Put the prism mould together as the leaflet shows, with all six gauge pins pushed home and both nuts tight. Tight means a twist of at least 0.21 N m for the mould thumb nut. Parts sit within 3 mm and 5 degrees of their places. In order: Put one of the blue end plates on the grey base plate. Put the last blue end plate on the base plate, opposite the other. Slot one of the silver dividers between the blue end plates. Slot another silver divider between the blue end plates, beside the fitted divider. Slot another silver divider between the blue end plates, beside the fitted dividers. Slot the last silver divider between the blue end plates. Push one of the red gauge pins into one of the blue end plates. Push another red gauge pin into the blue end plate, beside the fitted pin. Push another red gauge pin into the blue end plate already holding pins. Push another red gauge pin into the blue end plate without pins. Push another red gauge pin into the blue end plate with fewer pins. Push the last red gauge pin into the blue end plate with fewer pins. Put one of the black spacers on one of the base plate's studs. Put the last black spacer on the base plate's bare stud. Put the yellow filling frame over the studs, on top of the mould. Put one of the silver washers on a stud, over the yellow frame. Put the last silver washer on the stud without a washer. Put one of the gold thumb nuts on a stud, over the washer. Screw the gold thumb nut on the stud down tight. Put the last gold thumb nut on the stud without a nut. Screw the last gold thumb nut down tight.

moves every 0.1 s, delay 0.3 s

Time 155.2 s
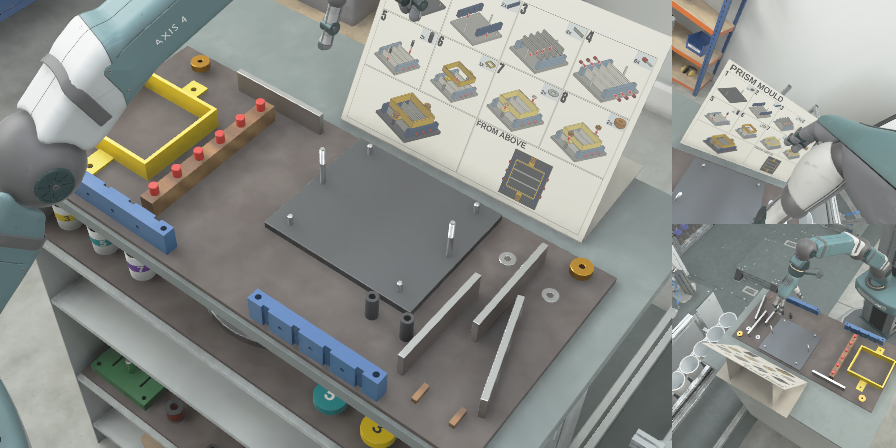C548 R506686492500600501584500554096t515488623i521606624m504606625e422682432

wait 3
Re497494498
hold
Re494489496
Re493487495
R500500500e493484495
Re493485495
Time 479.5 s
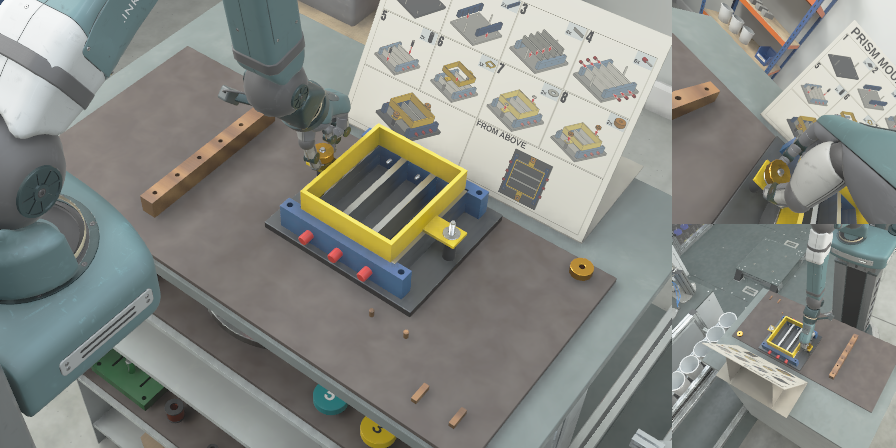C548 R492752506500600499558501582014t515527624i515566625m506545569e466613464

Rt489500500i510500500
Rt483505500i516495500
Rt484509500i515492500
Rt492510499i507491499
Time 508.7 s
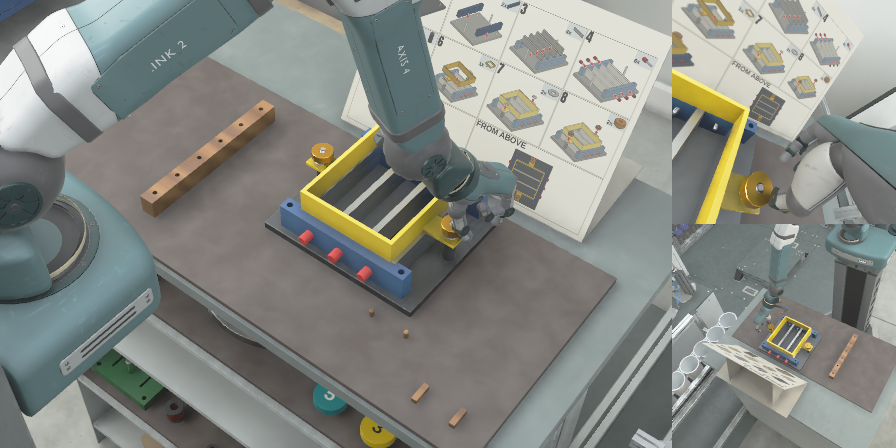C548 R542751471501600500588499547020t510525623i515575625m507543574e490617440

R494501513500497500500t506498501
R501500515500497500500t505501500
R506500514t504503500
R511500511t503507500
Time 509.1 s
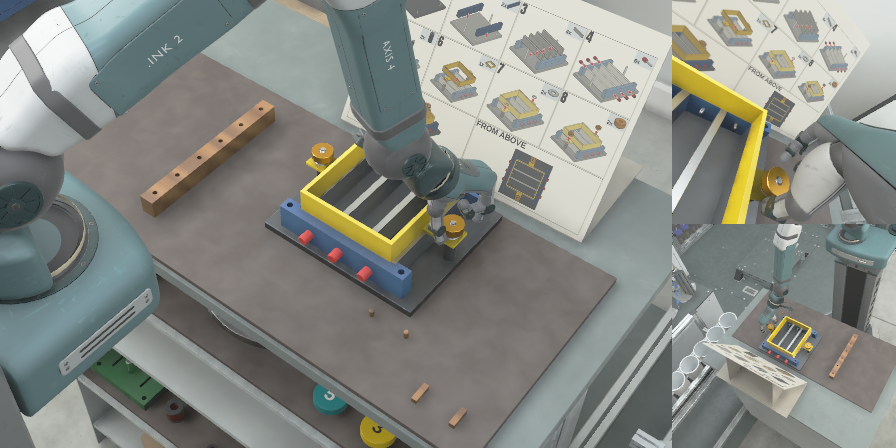C548 R537752474501600500586499551031t512514624i515575625m507543574e488616441

R515499507t502510500
R517499502500502500500t499513499
R517500495500503500500t494514499
R513500489500503500500t493510499
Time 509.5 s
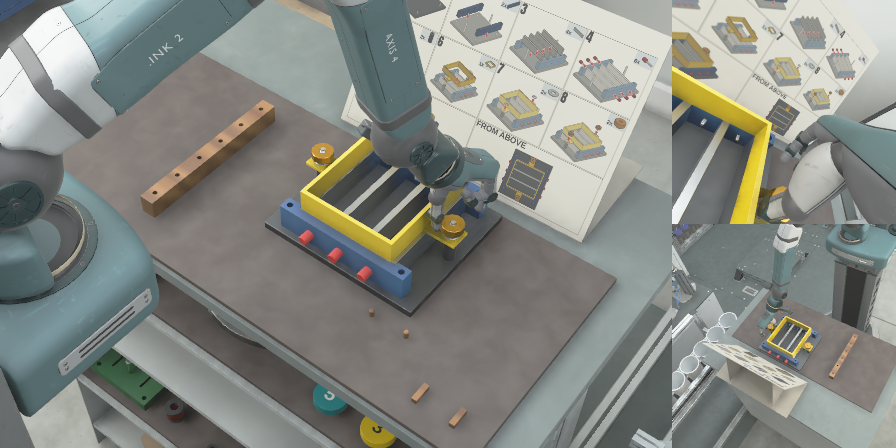C548 R539752479501600500585499552036t520508625i515575625m507543574e488617444

R506501485500502500500t490503500
R498501485500502500500t490498500
R492501486t492495500
R488502489t494492501
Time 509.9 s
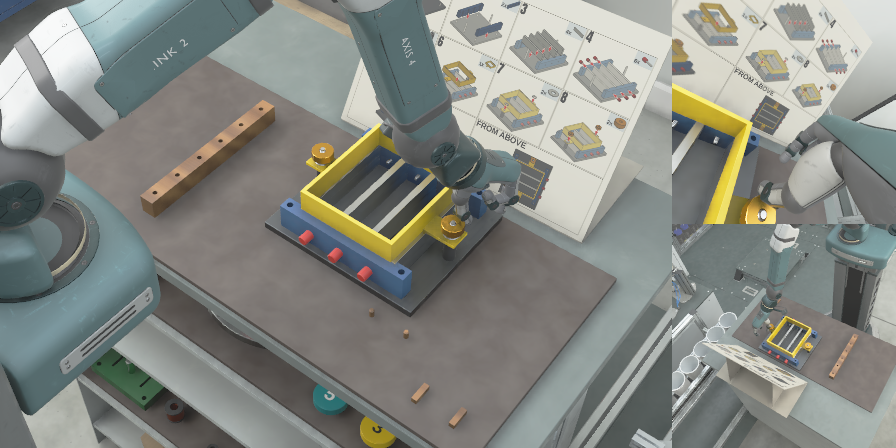C548 R546751476501600500587499549018t520526623i515575625m507543574e490618442

R485502493t498490501
R484501498500499500500t500490501
R485501505500498500500t503491501
R489501510500497500500t505494501
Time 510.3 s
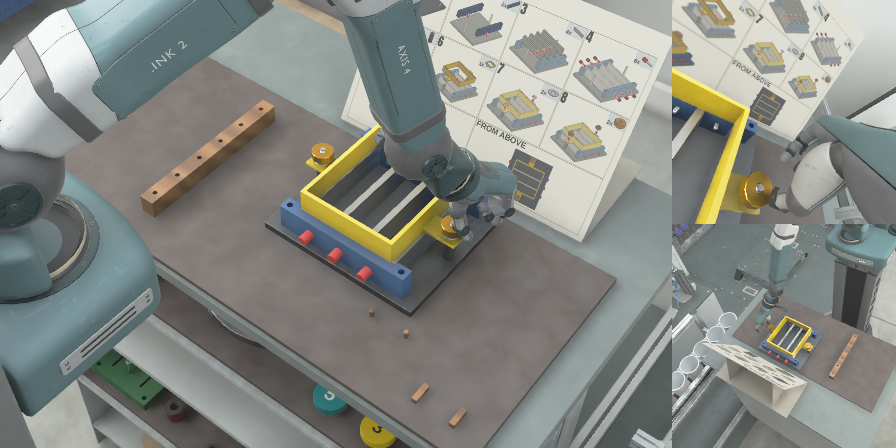C548 R542751471501600500588499547020t510525623i515575625m507543574e490617440

R493500513500497500500t507497501
R500500515500497500500t506501500
R506500514t506504500
R511500511t504507500
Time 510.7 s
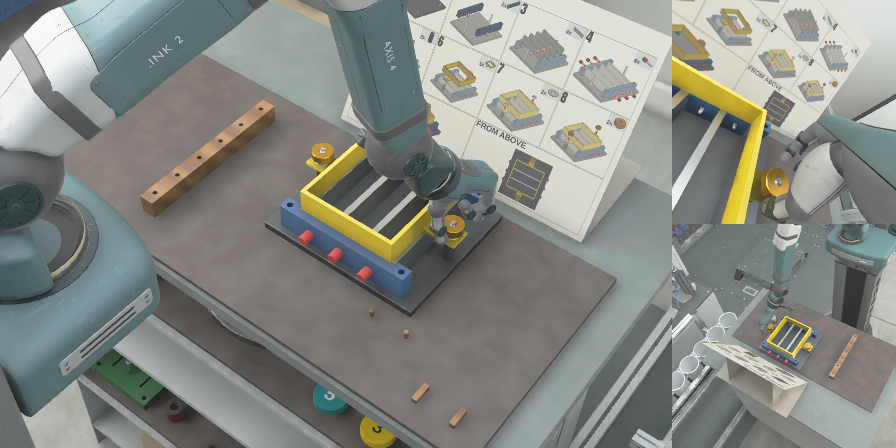C548 R537752473501600500587499550031t510514624i515575625m507543574e489616442

R515500507t502509500
R517500502500501500500t499512500
R517500495500502500500t495514499
R512500489500503499500t493512499
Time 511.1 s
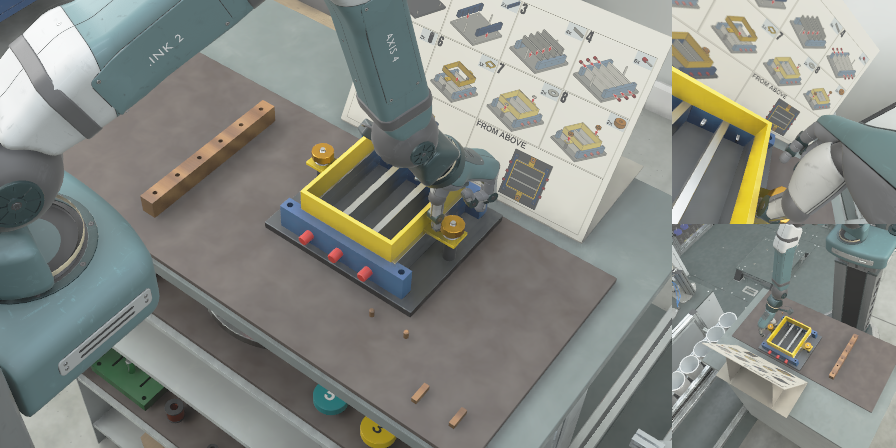C548 R539752479501600500585500552036t520509625i515575625m507543574e488617444

R507501485500503499500t488507499
R499501484500502500500t486500500
R492502485500502500500t488494500
R487501490t494491501
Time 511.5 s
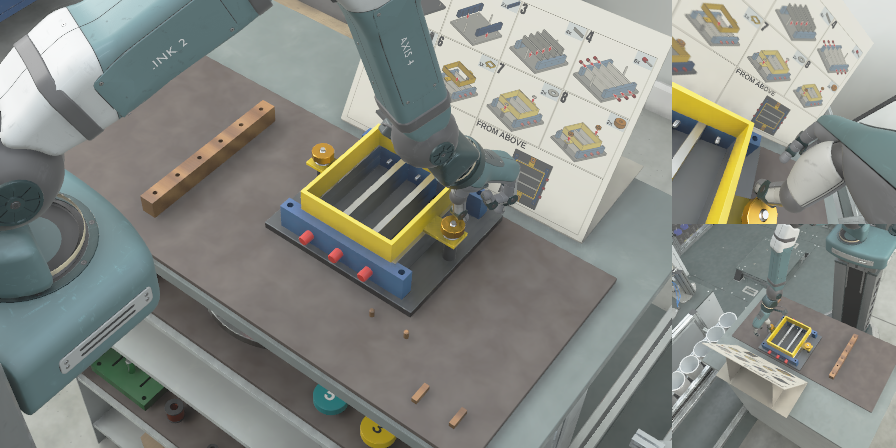C548 R545751476501600500587499549018t525527623i515575625m507543574e490618442

R485501494500499500500t498490501
R482501498t502489502
R481501502500498500500t505489502
R485500503500498500500t506494501
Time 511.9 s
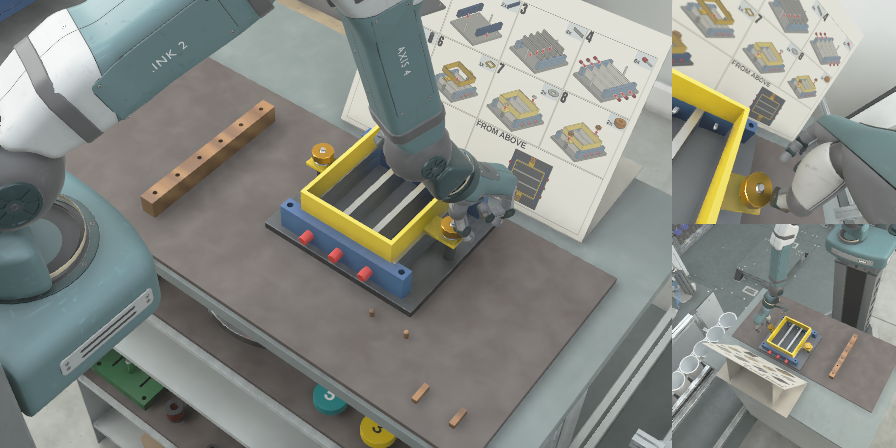C548 R543751472501600500588499547017t509527623i515575625m507543574e490617440

R491500500t505498500
R496500499t503502500
R498500499t501504500
hold
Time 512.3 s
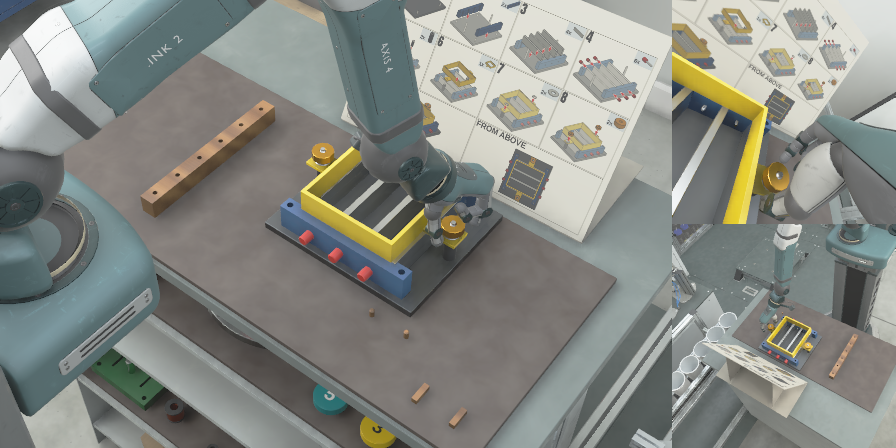C548 R536752472501600500587499550030t513515625i515575625m507543574e489616441

hold
hold
Rt500505500i500496501
hold
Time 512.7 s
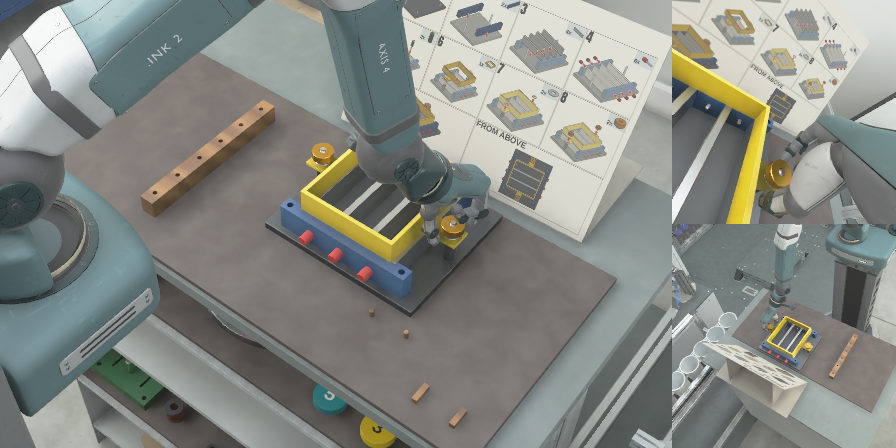C548 R535752472501600500587499550026t515518625i515575625m507543574e488615441

Rt500505500i500495500
Rt500505500i500493500
Rt500505500i500493500
Rt500505500i500494500
Rt500504499i500495499
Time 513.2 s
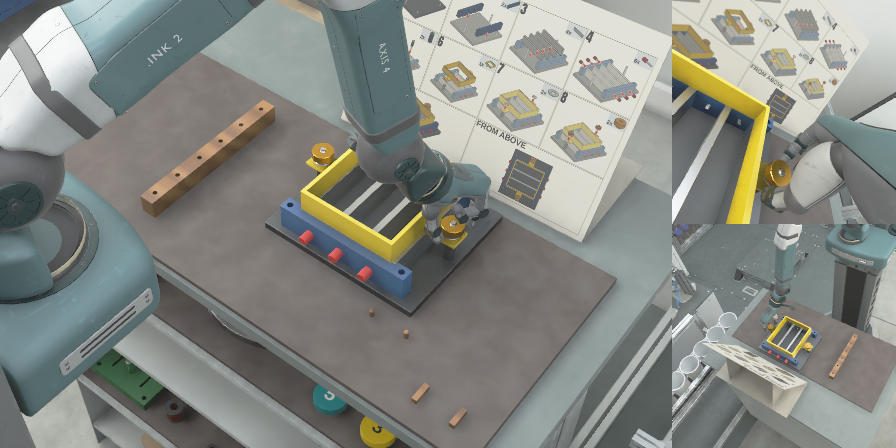C548 R535752472501600500587499550020t515523625i515572626m507543574e488615441

Rt500510497i501490497m500500498
Rt501516496i502484495m500500497
Rt501516496i502484495m500500497
Rt502517496i502483495m500500497
Rm500500497
Rm500500497
Rm500500497
hold
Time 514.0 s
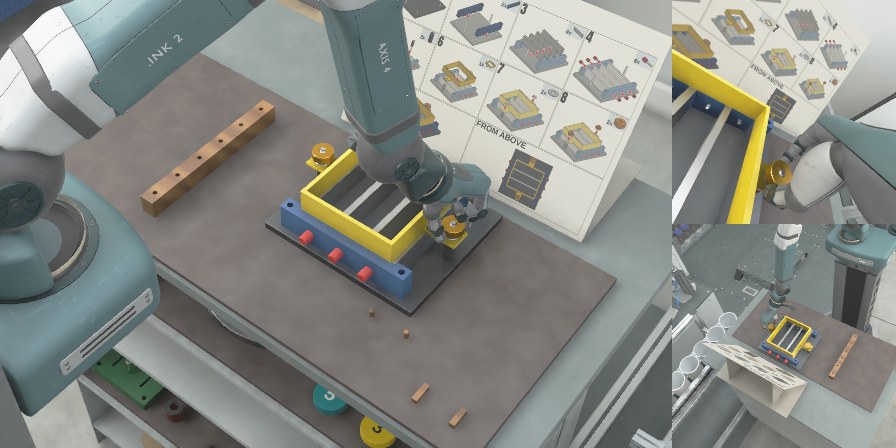C548 R535752472501600500587499550014t514526624i515566626m507543570e488615441

Ri503483495m500500497
hold
hold
Rm500501498
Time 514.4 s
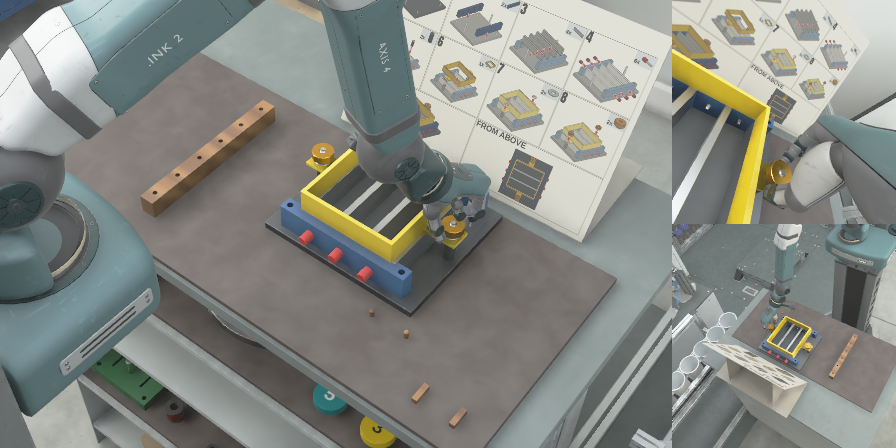C548 R535752472501600500587499550014t515526625i515566626m507543566e488615441

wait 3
Rt501514496i502486496m500500501
Rt500500499i500500499m500500502
Rt499495500i500505500m500500503
Rt495496500i505504500
Rt488500500i511500500m500500502
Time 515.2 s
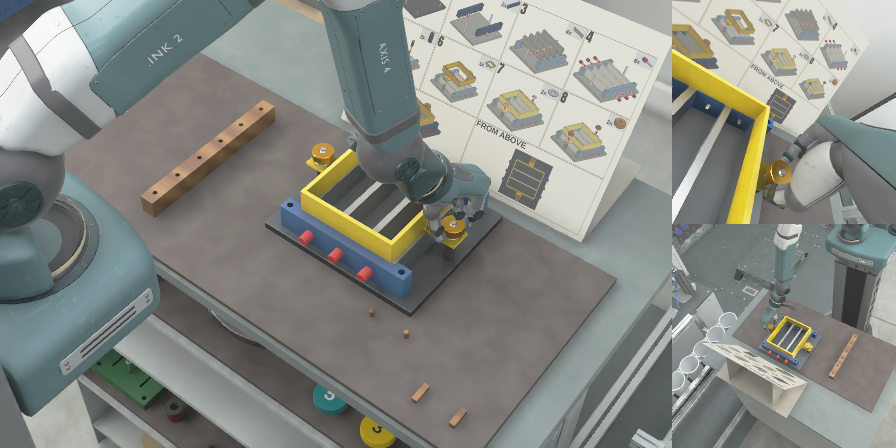C548 R535752472501600500587499550015t515526624i515567626m507544564e488615441

Rt484506500i515494500m500500502
Rt486509500i513492500
Rt495510500i505491499m500500502
Rt506513500i496488498
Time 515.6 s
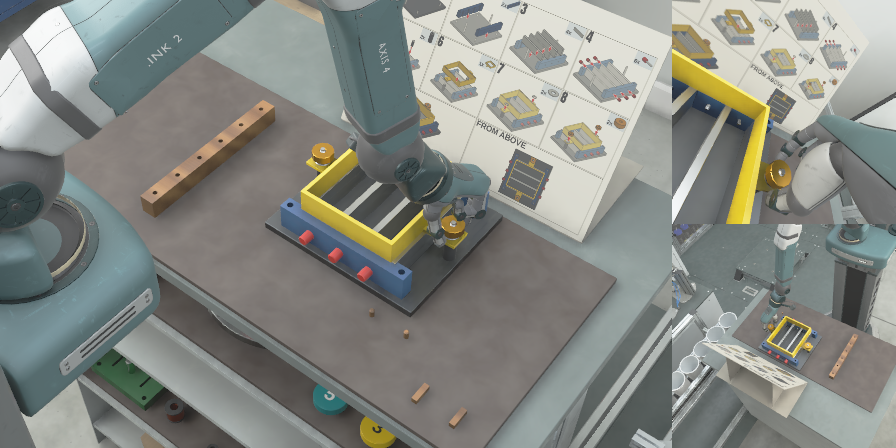C548 R535752472501600500587499550020t509523624i521570626m507544566e488615441

Rt513516499i492484496
Rt515510500i492487497
Rt515509499i493488496m500500501
Ri492488495
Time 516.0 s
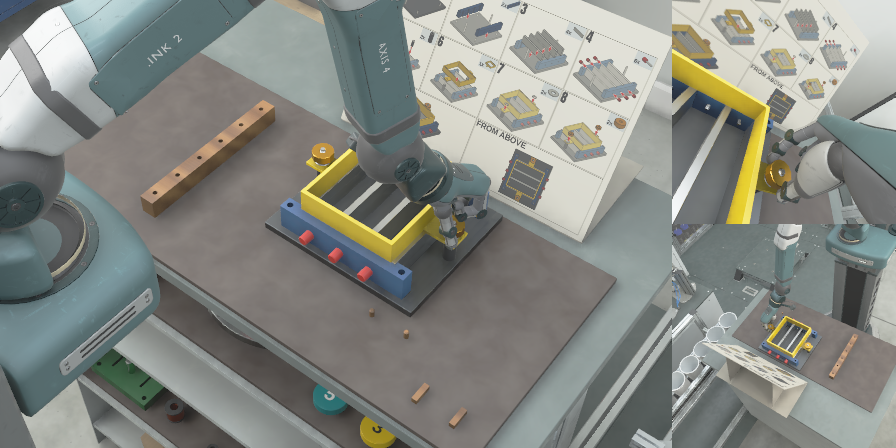C548 R535752472501600500587499550004t499534625i531560625m507544569e488615441

Rt515510498i492488495
Rt516511497i492488494
Rt517513496i493487494
Rt517514496i494486495
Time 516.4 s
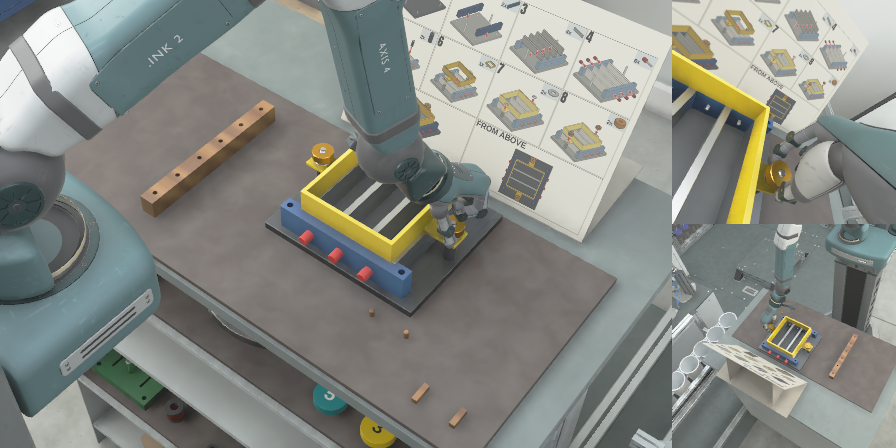C548 R535752472501600500587499550006t501532625i528561626m507544569e488615441

Rt516515495i494485495
Rt516516495
Rt511498501i496502500
Rt510496501i498504500
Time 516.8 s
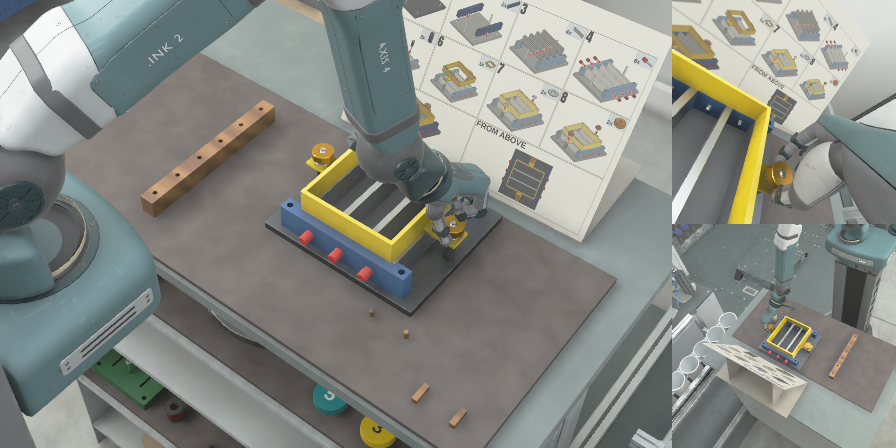C548 R535752472501600500587499550011t505529624i521564626m507544570e488615441

Rt508495500i498505500
Rt500497499i501503499
Rt491500500i508500500
Rt484504500i515496500
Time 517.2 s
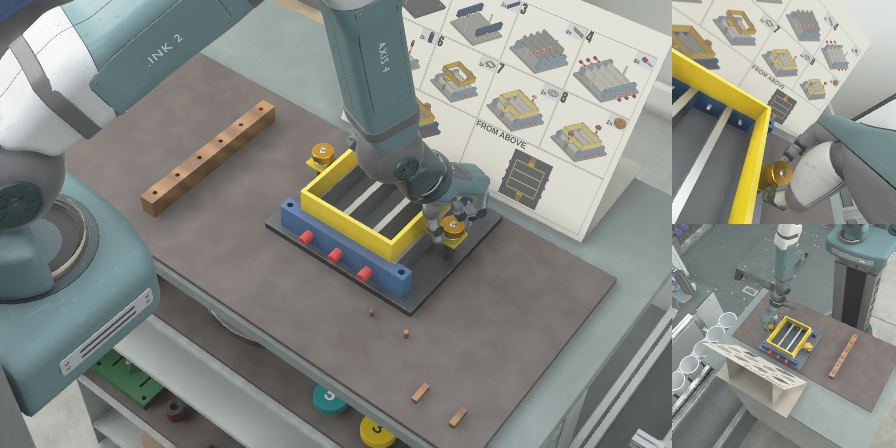C548 R535752472501600500587499550018t515524625i515569626m507544570e488615441

Rt483508500i516492500
Rt490509500i509491500
Rt501512500i500489499
Rt511516499i493485496
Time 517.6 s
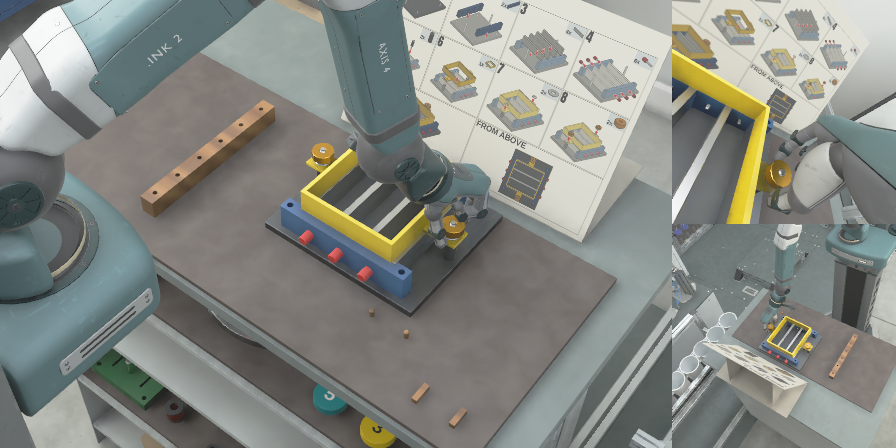C548 R535752472501600500587499550017t503524625i527568626m507544570e488615441

Rt513516498i491484494
Rt515510499i492487495m500500501
Ri492487495
Rt516509498i492488495
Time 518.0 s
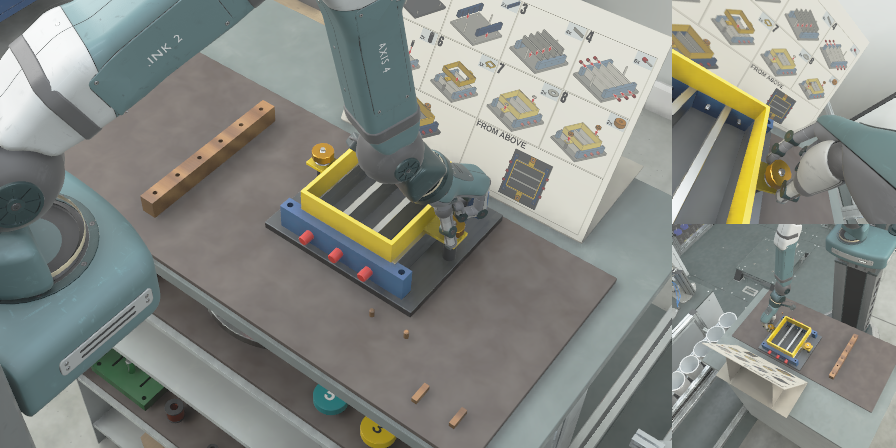C548 R535752472501600500587499550004t499534625i532560626m507544570e488615441

Rt516511497i491488494
Rt517512497i491487494
Rt518512497i493487495
Rt519512497i495486495
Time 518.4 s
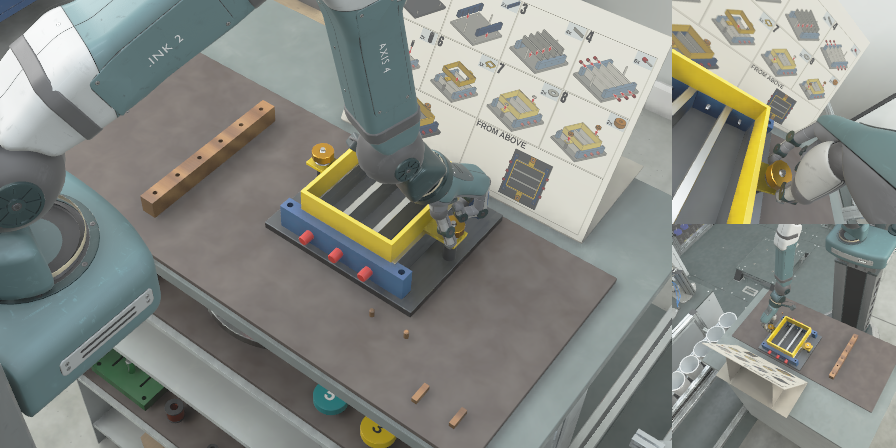C548 R535752472501600500587499550005t500533624i528562626m507544570e488615441

Ri496486495
Rt519513497
Rt515493502i496504500
Rt515491502i497507500
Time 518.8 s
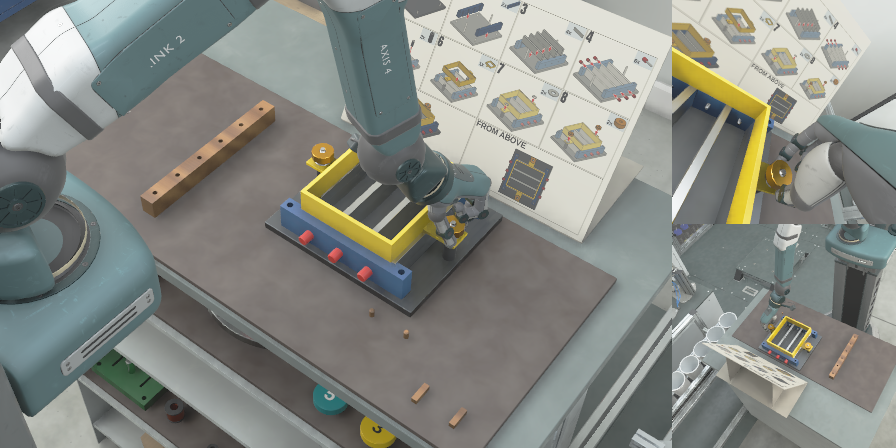C548 R535752472501600500587499550007t501532623i519563626m507544570e488616441

Rt514491502
Rt499497500i505503500
Rt488502500i513498500
Rt483507500i517494500
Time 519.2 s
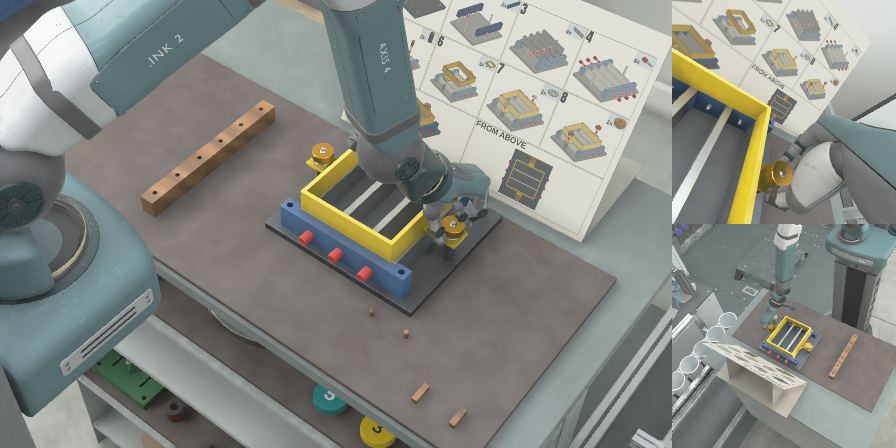C548 R535752472501600500587499550017t511525625i515568626m507544571e488615441

Rt487509500i513491500
Rt496511500i504490499
Rt507514499i495487497
Rt513516498i491484495
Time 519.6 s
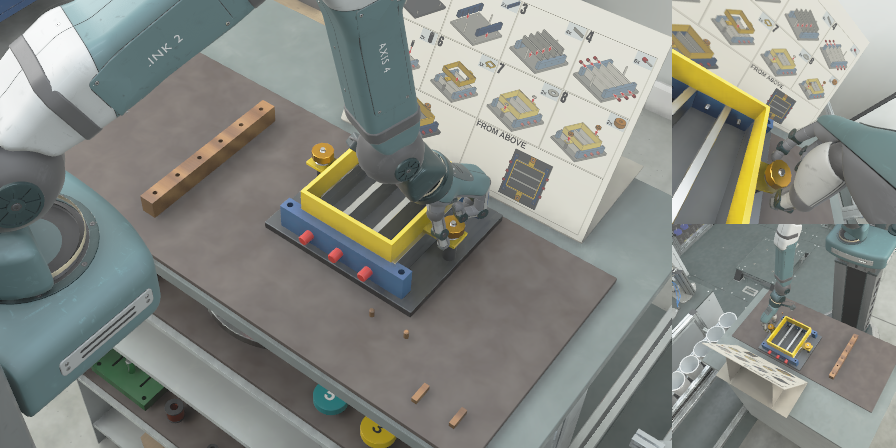C548 R535752472501600500587499550015t500526625i530567626m507544571e488615441

Rt515510499i492487496
Ri492488496
Rt515509499i492488495
Rt516510498i492488495
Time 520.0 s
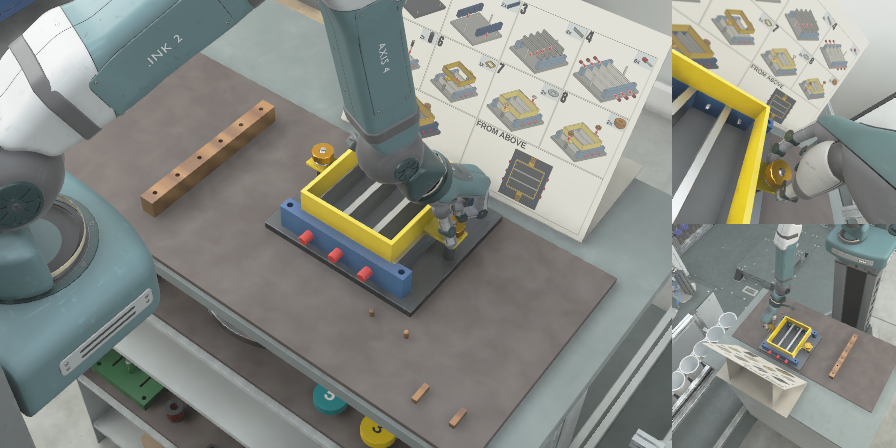C548 R535752472501600500587499550003t499534625i531560625m507544571e488615441

Rt517511497i492488494
Rt519512497i492488495
Rt520513497i493487495
Rt520513497i494487495
